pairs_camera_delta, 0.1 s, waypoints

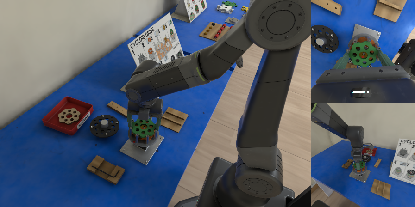R -43 79 806, -9 72 69, 99 13 -1, 88. Base. Camera 736, 9 -72 -69

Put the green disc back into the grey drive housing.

position x=-1 y=+1 z=+0 rotation rx=-0.1 ry=+0.1 rz=+0.1 grip=-10 | base forward=+0 left=+0 turn_left=+0.1
